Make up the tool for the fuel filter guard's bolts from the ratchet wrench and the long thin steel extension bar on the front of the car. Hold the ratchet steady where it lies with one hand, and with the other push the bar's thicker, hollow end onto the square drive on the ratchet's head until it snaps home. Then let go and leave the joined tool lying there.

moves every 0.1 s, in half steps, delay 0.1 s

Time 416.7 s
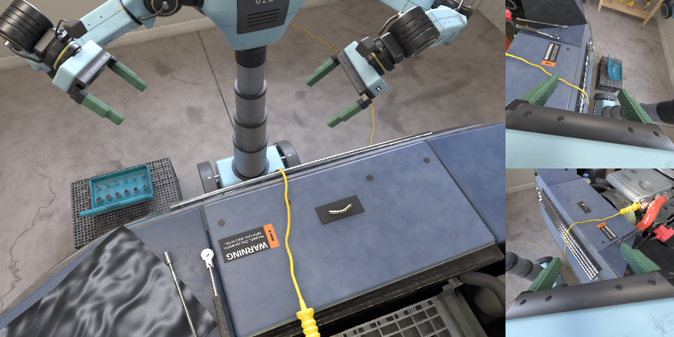C560 R439631360574561473487474404110e372651419 L535640369429567479471498596110e620631432

hold
R500504500 L500504500
R500512500e500512500 L500512500e500512500
R500522500e500522500 L500522500e500522500
R500532500e500532500 L500532500e500532500
R500540500e501540502 L500540500e500538500
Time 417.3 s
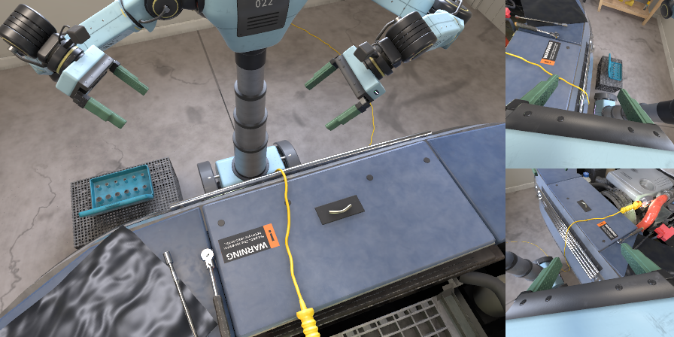C560 R439635360574561473487474404110e372655419 L535644369429567479471498596110e620636432

R500548500e501546502 L500548500e501544502
R500548500e501546502 L500546500e500544500
R500542500e500542500 L500542500e500542500
R500538500e500540500 L500540500e500540500
R500540500e500540500 L500540500e500540500
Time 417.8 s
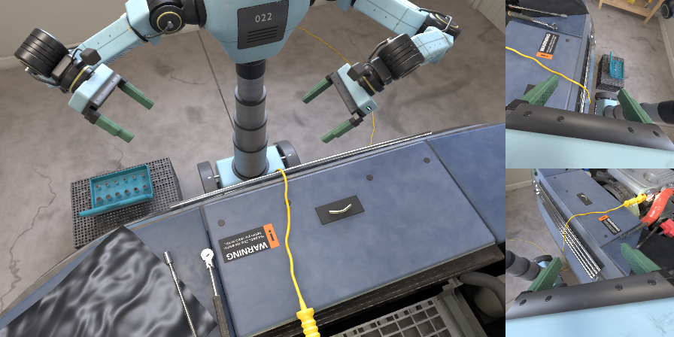C560 R439647360574561473487474404110e372668420 L535657369429567479471498596110e620647432

R500538500e500538500 L500538500e500538500
R500538500e500538500 L500538500e500538500
R500536500e498536499 L500536500e500536500
R500540500e498540499 L500538500e500540500
R500546500e500546500 L501544498e500544500
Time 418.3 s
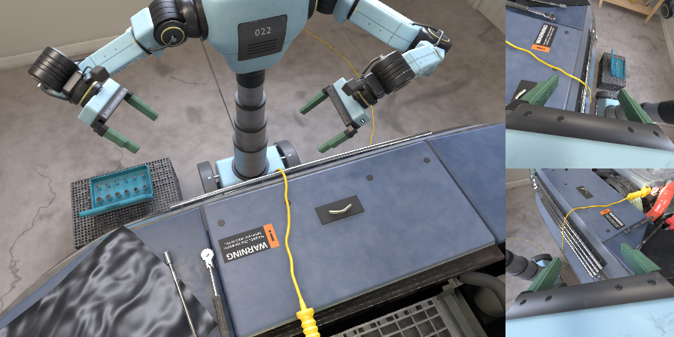C560 R439659360574561473487474404110e372678420 L535668369429567479471498596110e620658432

R500546500e500546500 L500546500e500546500
R500544500e500544500 L500546500e500546500
R500540500e500542500 L500542500e500542500
R500540500e500540500 L500540500e500540500
R500538500e500538500 L500538500e500538500
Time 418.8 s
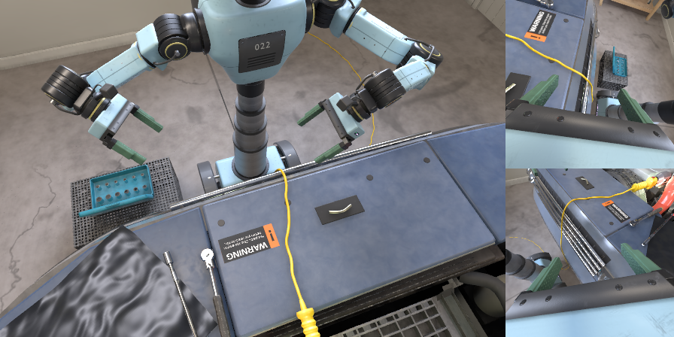C560 R439670360574561473487474404110e372690420 L535679369429567479471498596110e620670432

R500540500e500538500 L500538500e500540500
R500540500e500540500 L500540500e500540500
R500536500e499538498 L500536500e500538500
R500530500e497532495 L500530500e499536498
R500518500e497520497 L500518500e499524498
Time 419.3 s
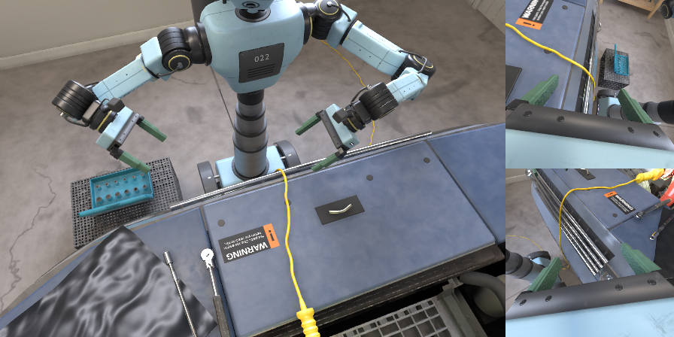C560 R439680360574561473487474404110e372700419 L535689369429567479471498596110e620680432

L500508500
R500502500
hold
hold
hold
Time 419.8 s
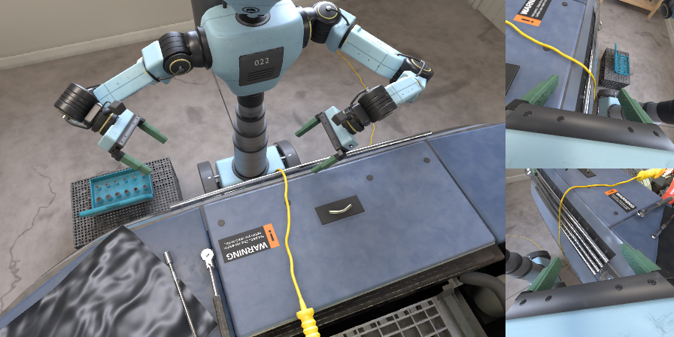C560 R439681360574561473487474404110e372701419 L535690369429567479471498596110e620681432

hold
Re507512490
Re516522482
Re521526477
Re526528474
R500500500500500500460e529528471
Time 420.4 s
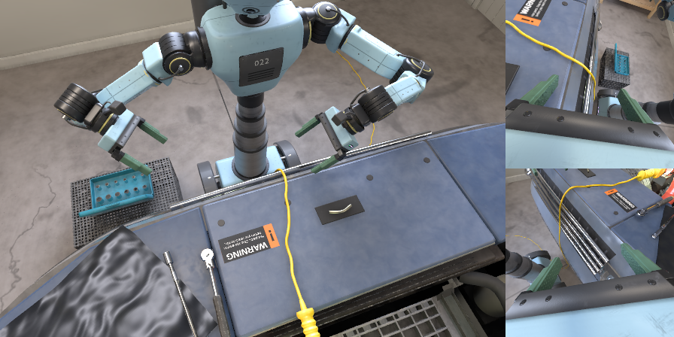C560 R439681360574561473487474404110e376706414 L535690369429567479471498596110e620681432

R504498485502502501460e515510475 L494498490499496502500
R509496459504506501460e500482477 L485494473498490501500
R517492432506510500460 L472490453497484503500
R522490408508512500461 L464488438495478505500
R524492401508514500500 L463486433495476505500
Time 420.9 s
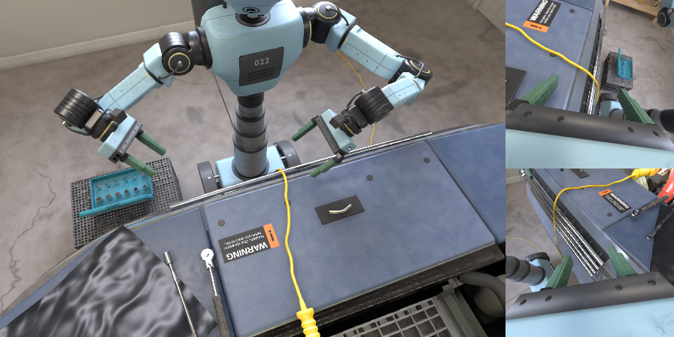C560 R442679347572563472481479404044e376698407 L530688359430565470460500592110e615680427

R521490404506514500500e499430458 L464484438495476505500
R517490409507514498500e525464443 L464486442495478505500
R521492404509518498500e553494423 L464486438494478507500
R525494397512520501500e570500414 L463486433494476507500
R527496397515524506500 L462484429494474507500
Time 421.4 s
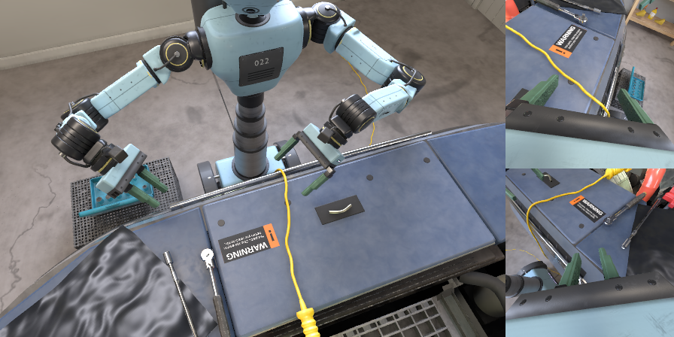C560 R448678321567566467467488406034e385689390 L520684342435559452441501581110e606677417

R525498403516528511500 L461484431495474505500
R522502415517532513500 L459484430494474507500
R519508426517532513500 L460484428492472506500
R515510440517532513500 L462488429492472506500
R512510451518532516500 L460486428492474506500
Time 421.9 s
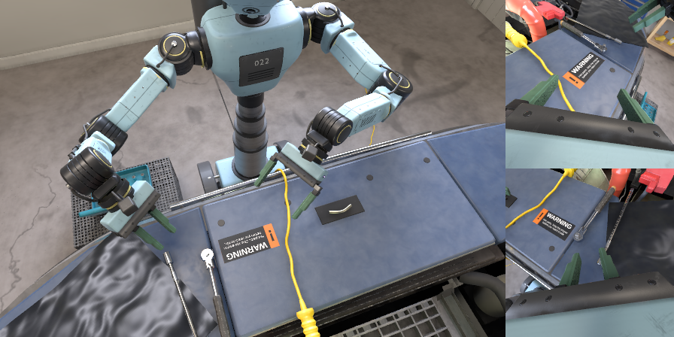C560 R453679299550579463444497417034e403681374 L509680323446553434423502564110e591673408

R509512461518532516500 L462490429492476506500
R509514467518530516500 L462492429492476506500
R508514471518530516500 L460494428490476506500
R506512473518530518500 L460498428488478507500
R506512473518530518500 L461508431486482506500
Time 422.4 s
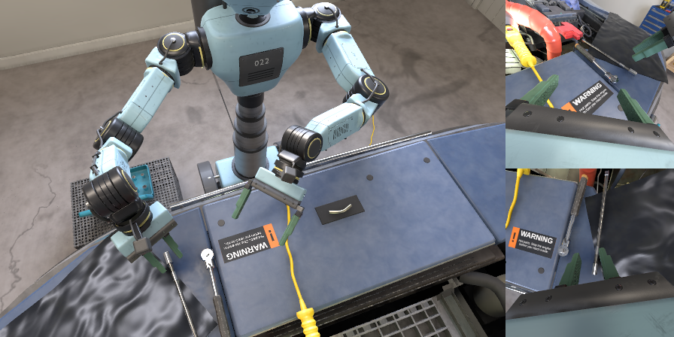C560 R455682291529590467425500434034e418672367 L500678305458545421412502548110e570671401

R508512473517528515500 L463516433484486506500
R507512477515526513500 L469522441482488503500
R503510482513522512500 L474522451483492501500
R504506487510516509500 L481520465487496503500
R505504491506512508500 L486516475491496502500
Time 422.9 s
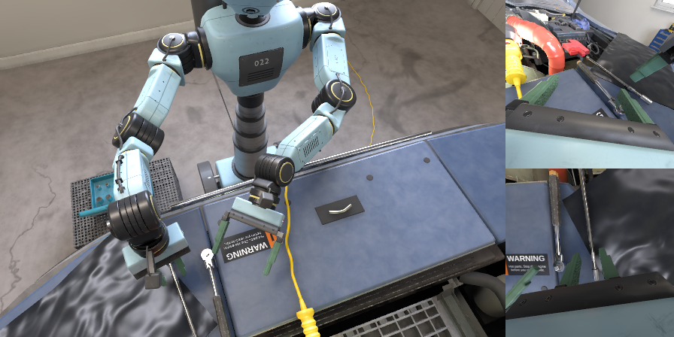C560 R457686285509597477411498454034e434662364 L491683289465531412408505538110e550674400

R501502496503506505500 L496508486
hold
hold
hold
L500502500500502500500
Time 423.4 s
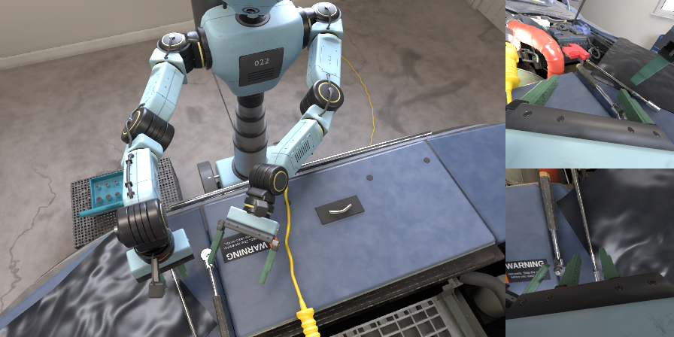C560 R457686284506597478410496457034e437660364 L490684287466530411407505537110e547674401

L497512495498506499500
L496522491496508501500
L495528488
L499526489
L497522495
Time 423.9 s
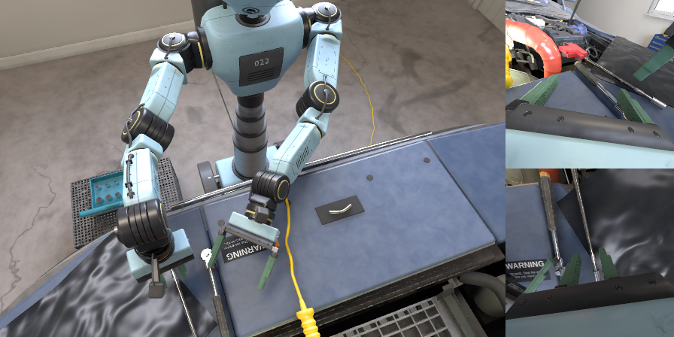C560 R457686284507597478410496457034e437660364 L489689285462528412409506541110e543676401

L501520498
L500516500
L500514500
L500514500
hold
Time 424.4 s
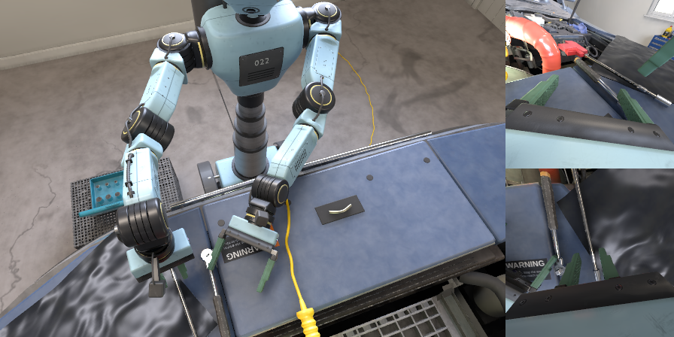C560 R457686285507597478410496457034e437660364 L489691285462527411409505540110e542677401

hold
R497516497504500501487
R493532496506500502500 L500514500
R493542494506500502500
R493544496506500502500
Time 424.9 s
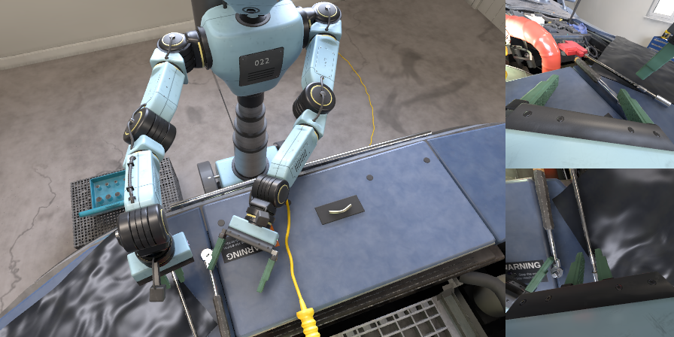C560 R456692284505598482410497456021e438661363 L489692285462526411409504540110e542677401

R497538497
R499530498502502501500
R499520498
R499512498
R499506498
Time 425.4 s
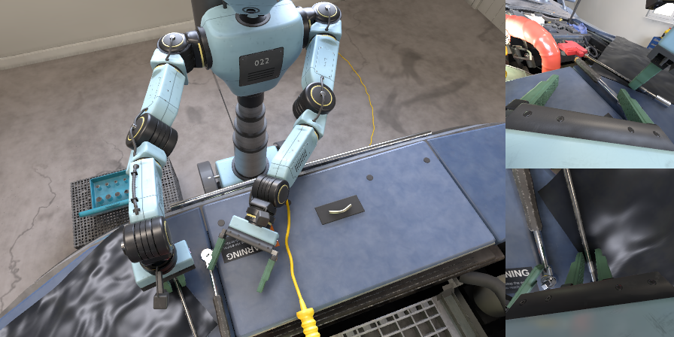C560 R455698284505598483410497457021e438665363 L489692285462526411409504540110e542677401

hold
hold
hold
R499502498499500502490
R499502498499500502490
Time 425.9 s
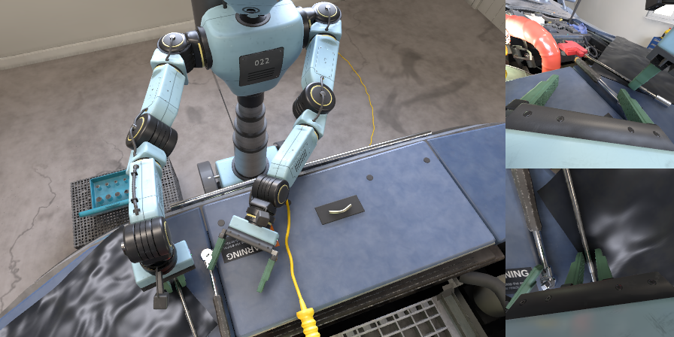C560 R455698284504598483410496457011e438665363 L489692285462526411409504540110e542677401

R499504498500500500491
R498504499500500500494
R498504499500500500495
hold
R499502498
R501486496497498495500
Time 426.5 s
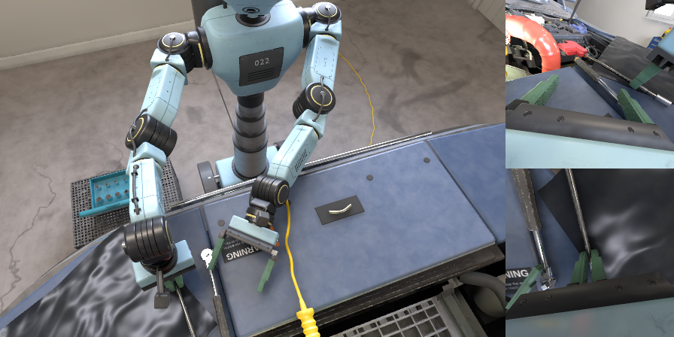C560 R455698284504598483410496457008e438665363 L489692285462526411409504540110e542677401

R503466497490498491500
R509456496483496487500e479534500
R509462498480498484500e487556501 Le499500502
R506466500480500484500e489556503
R506468502476498481500e491556502
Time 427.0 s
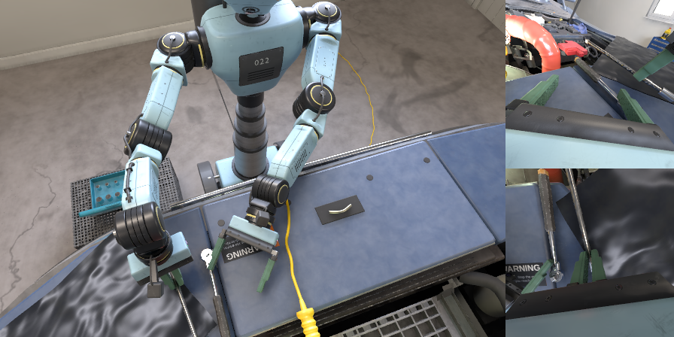C560 R457689284516594469410501456008e433674363 L489692285462526411409503540110e542677401

R510466503473496478500e496560505
R513468504473496478500e497560510
R513470504473498478500e499554510
R513470504471498477500e503554511
R513470504471496477500e505550512
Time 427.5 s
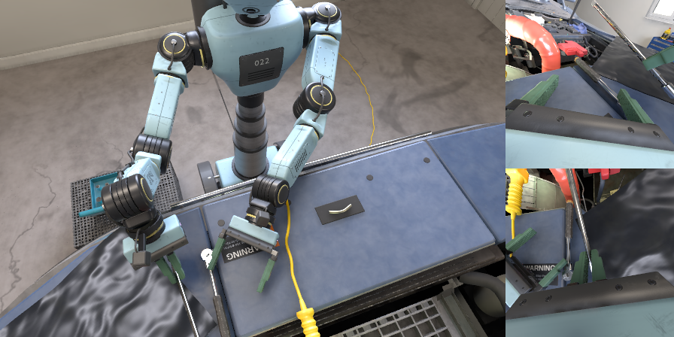C560 R460680285535577447412507452008e433690366 L489692285462526411409504540110e542677401

R515472504473496478500e509548513
R515474506473496478500
R514474508473496478500e517548515
R514476508471496477500e531550517
R514478508471496477500e541548518
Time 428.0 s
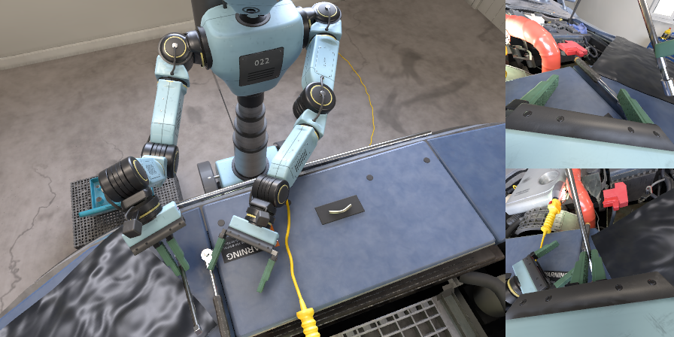C560 R464673287550555433416512447008e437703370 L489692285462526411409504540110e542677401

R514482508472498480500e546546521
R516486511473498478500e552544523
R517488513471496477500e554544528
R517494515471496477500e547546532
R515496515473496478500
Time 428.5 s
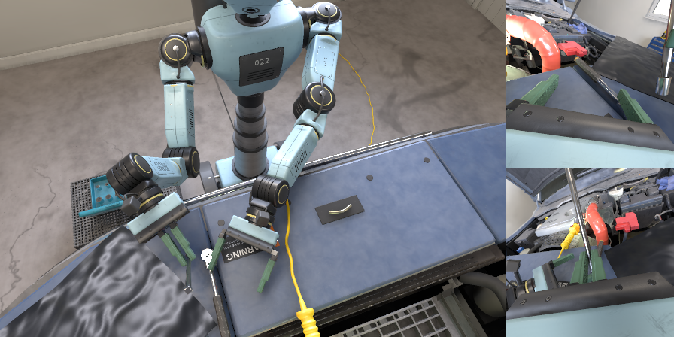C560 R469669291561521423421514441008e450715377 L489692285462526411409504540110e542677401

R513498514476498481500
R511496512480498484500
R508498508485498487500
R505500505488498490500
hold
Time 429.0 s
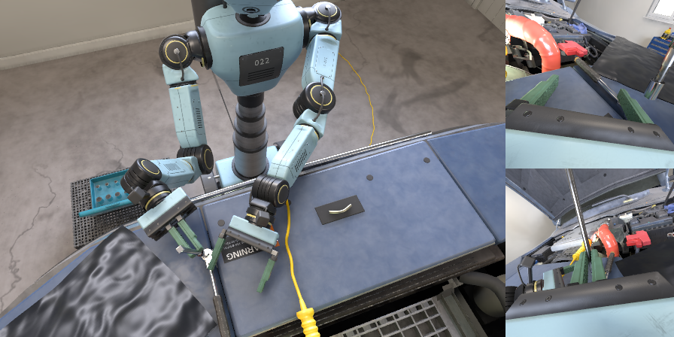C560 R471668294564498423424514437008e456723383 L489692285462526411409504540110e542677401

hold
hold
R501500498
hold
R503500497
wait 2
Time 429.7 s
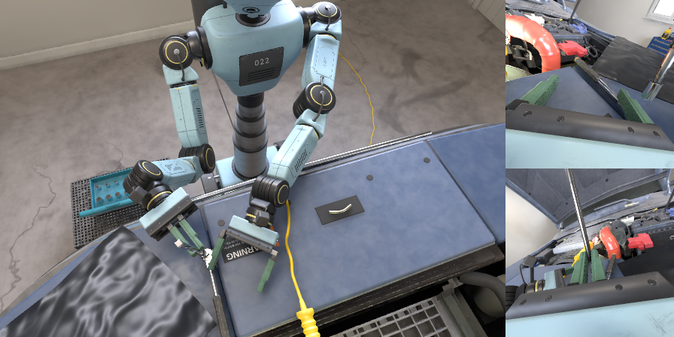C560 R472668294564498423424514437008e456723383 L489692285462526411409504540110e542677401

hold
R501506498498504499500
R505514497498508499500
R507522498500510500500
R502524499
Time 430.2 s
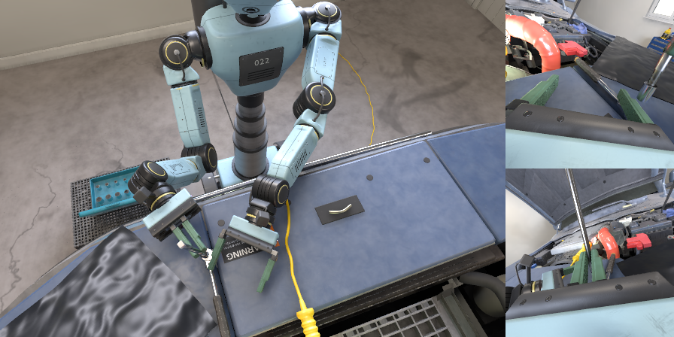C560 R473671294560498420421514441008e458725386 L489692285462526411409504540110e542677401

R499524498
R499518498
R500512500
R501512502
R501510504
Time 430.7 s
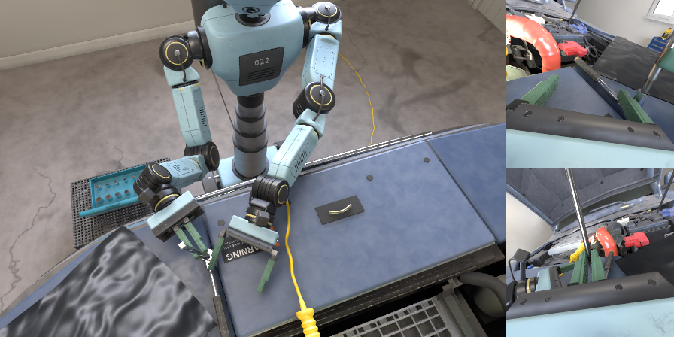C560 R472673294559496419420513441008e459727388 L489692285462526411409504540110e542677401

R502510507
R502508507
R502506507
R503506505502494501500
R505506505499486502500
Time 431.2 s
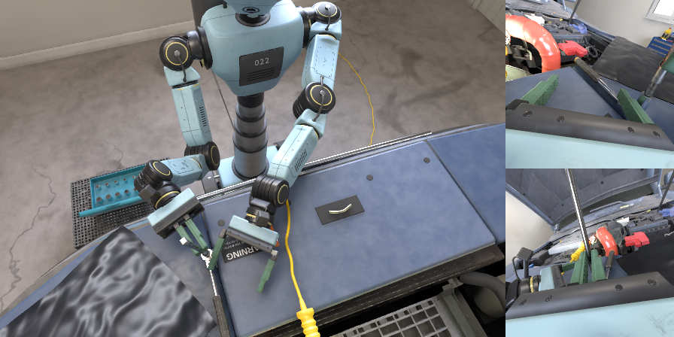C560 R473673296560496420421513440008e458728389 L489692285462526411409504540110e542677401

R505504505498480501500
R507504506498478501500
R505504505498476499500
R505504505498476499500
R505504505498476499500
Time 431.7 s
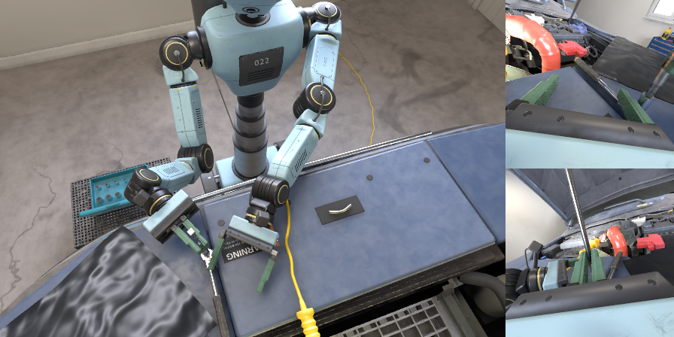C560 R473673297575493434435508424008e453726386 L489692285462526411409504540110e542677401

R507502506498476501500
R506504508496482501500
R504504507492490498500
R502504509488496497500
R502504507488498497500
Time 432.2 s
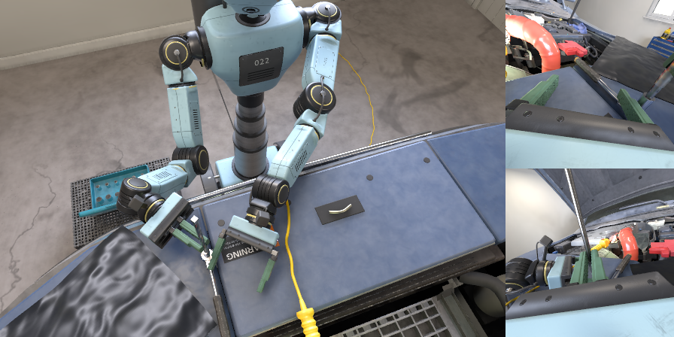C560 R474672299581488443442502418008e451725385 L489692285462526411409504540110e542677401

R501504504492498498500
hold
R502506499501498498500
hold
hold
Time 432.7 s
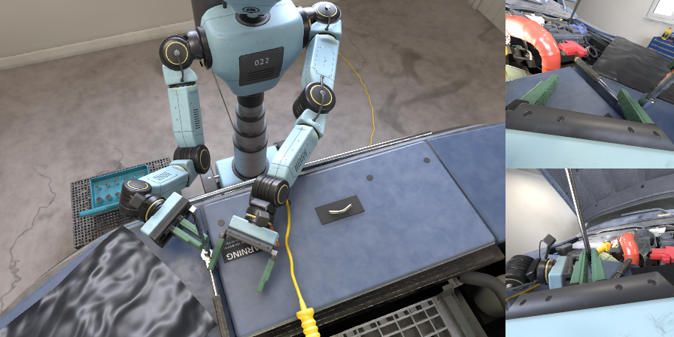C560 R474672300581484444443499418008e451726385 L489692285462526411409504540110e542677401

R499506496502504499500
R495504495503514497500
R495504496501520496500
R497504497500522500500
R497504497502520501500
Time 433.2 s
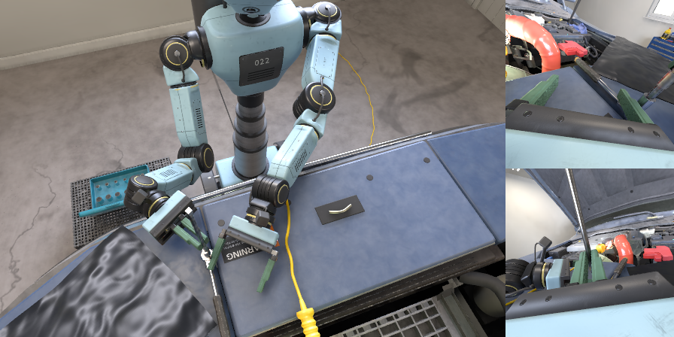C560 R473672300572483433432501427008e455729389 L489692285462526411409504540110e542677401

R497504497502518501500
R499504498502516501500
R499504498502514501500
R499504498502514501500
R498504499500516500500
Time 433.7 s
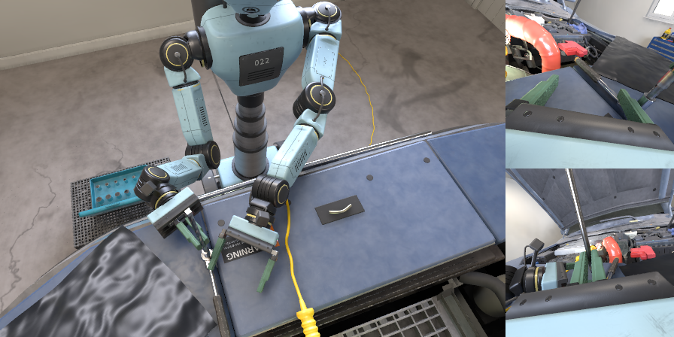C560 R473672299563483424423501436008e460731392 L489692285462526411409504540110e542677401

R498504499500516500500
R499506498502514501500
R499506498502510501500
hold
hold
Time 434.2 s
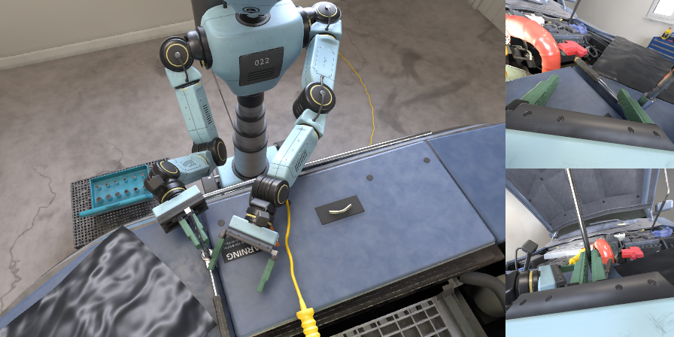C560 R473672299554483418416501445008e464732395 L489692285462526411409504540110e542677401

R500496494506500500500
R499492489513500499500
R496490484519500497500
R495494480523502498500
R495498480521502498500
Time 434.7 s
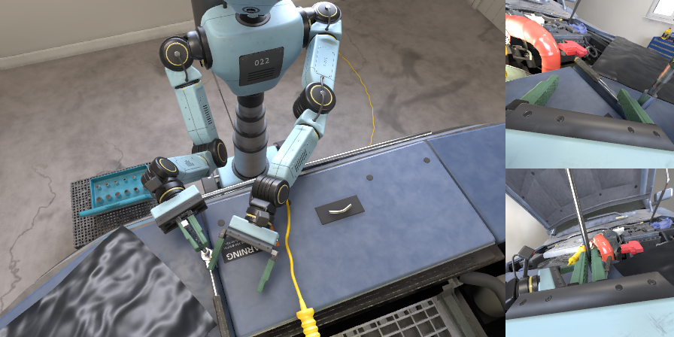C560 R472671296553496415416510447008e465727390 L489692285462526411409504540110e542677401

R498500485517502499500
R498500491
hold
hold
hold
R499508498498502499500
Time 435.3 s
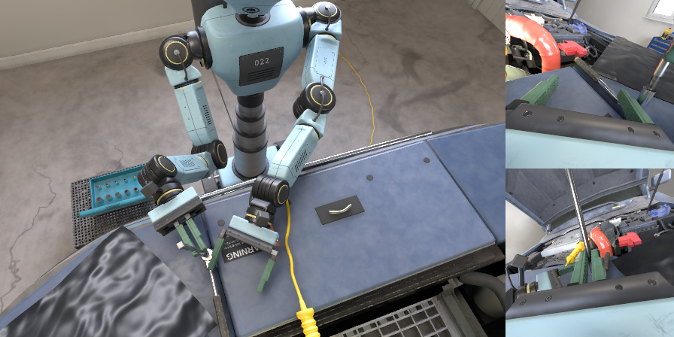C560 R472671295552500415416513448008e465724388 L489692285462526411409504540110e542677401

R497514495498504499500
R497516495
R499512498
R499508502
R499508504
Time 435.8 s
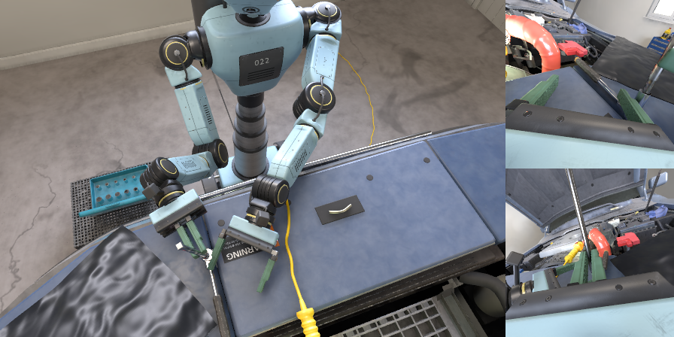C560 R472673294551498414415513449008e466726390 L489692285462526411409504540110e542677401

R500508506
R500506506
R500506506
R502506507501498502500
R502506507499492502500
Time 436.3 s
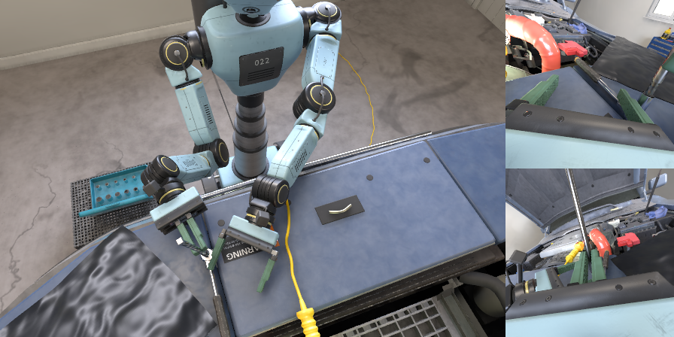C560 R472673296551498414415512449008e466727391 L489692285462526411409504540110e542677401

R501504504499484502500
R501500504498480501500
R503500505498480501500
R503502505496480501500
R503502505496480501500
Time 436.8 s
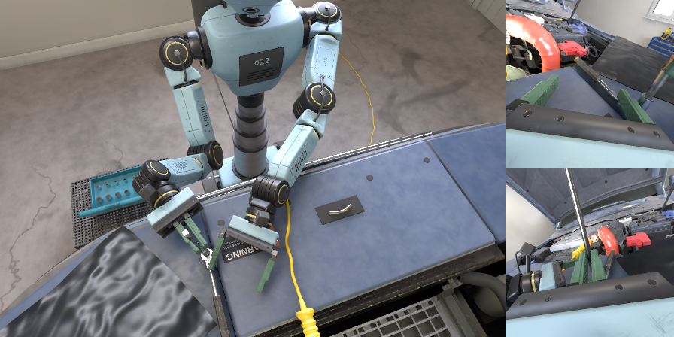C560 R473673297564496424424509436008e460727388 L489692285462526411409504540110e542677401

R503504503498480501500
R505504504498480501500
R503504503498478499500
R503504503496480499500
R501504502494488498500
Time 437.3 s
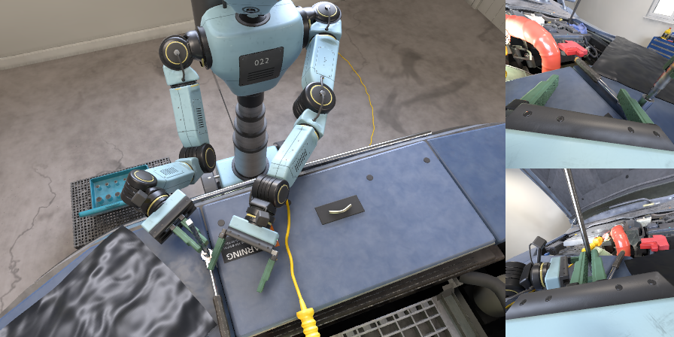C560 R473673299577493437437506423009e455725385 L489692285462526411409504540110e542677401

R501502504490494497500
R499504504489498495500
R499504504489500495500
R500502500492500498500
hold
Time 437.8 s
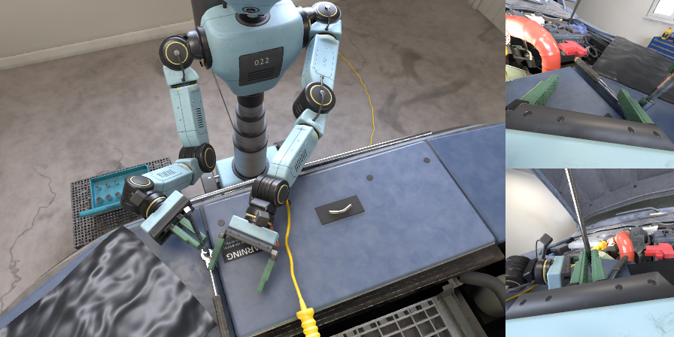C560 R473673300578485439439500421008e455726387 L489692285462526411409504540110e542677401

R501502496
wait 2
R499508496501504498500
R499514496501508498500
R499516496498510499500
R499518496500510500500
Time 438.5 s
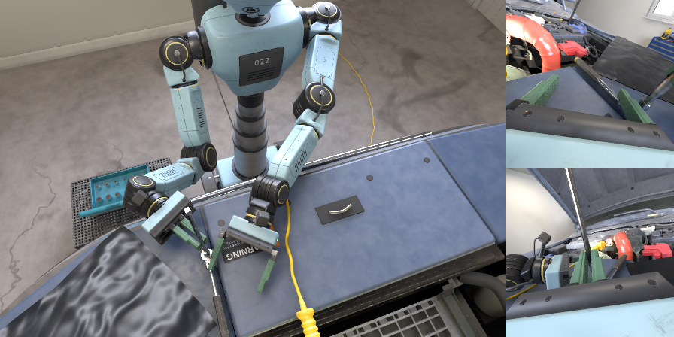C560 R472674300575484436435500424008e457728389 L489692285462526411408504540110e542677401

R499524496
R500530494
R500536492
R500542492 L501514498
R500544492
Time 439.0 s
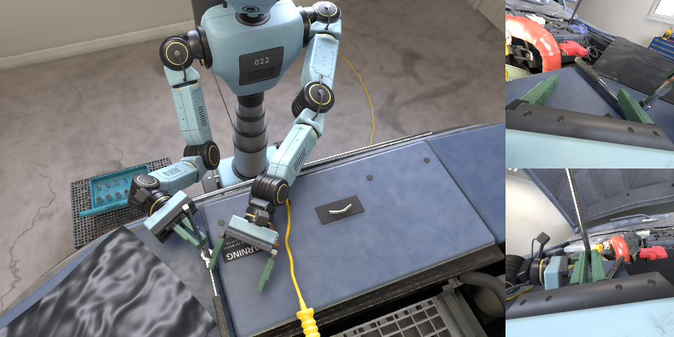C560 R472676300573481435433500426009e458729390 L489692285462526411408504540110e541677402

R498542493 L501516498
R498538493
hold
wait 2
R497524495507500506500
R497514497503500503500
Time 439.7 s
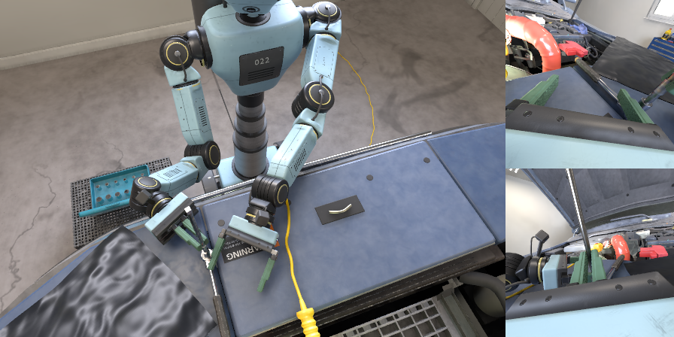C560 R472677301573480435433500426008e458730391 L489692285462526411408504540110e541677402

R497504497502500501500
R498496499
R498494501500500500500
hold
hold
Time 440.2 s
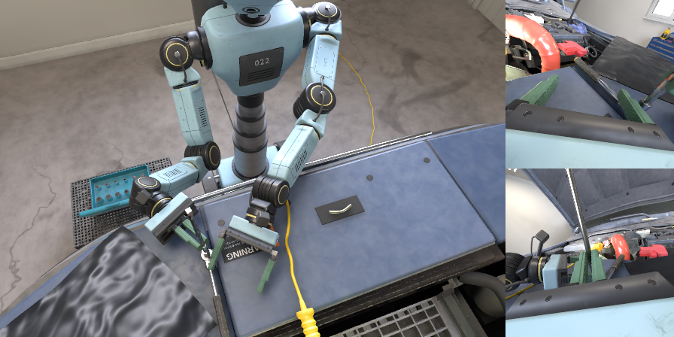C560 R472677300573481435433500425008e459730391 L489692285461526412409503541110e542677401

R500500500
hold
hold
hold
R501500498500500500500
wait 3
R499502498500500500539
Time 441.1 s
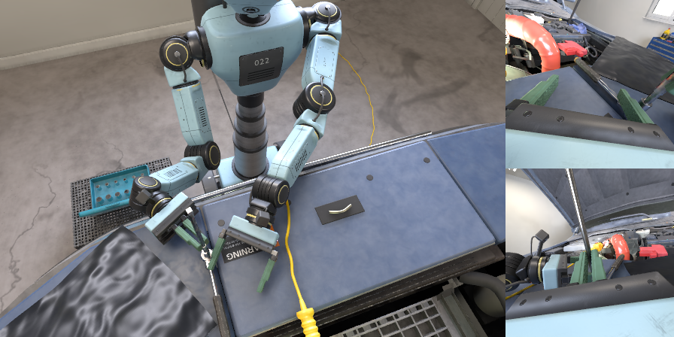C560 R473676300573481434433500426010e459730391 L489692285462526411409503541110e542677401

hold
hold
hold
hold
hold
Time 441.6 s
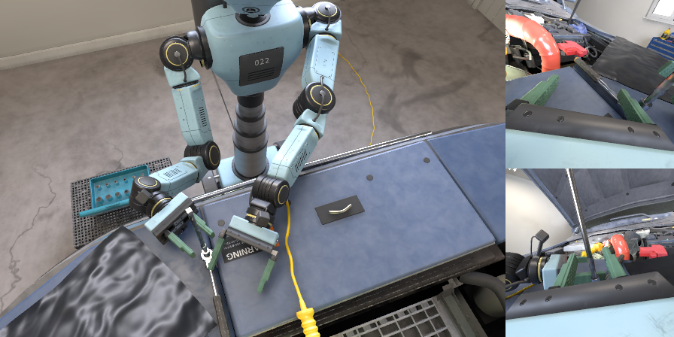C560 R472677300573481434433500426047e458730391 L489692285462526411409503541110e542677401

R498500501 L502510501502500492500
R487494511 L507496510
R474486520 L518478524505500491500
R463478527503500503500 L543458539513502491500
R454474529510500509500 L561446550519504491500
R448470523516500517500 L570450555521506491500
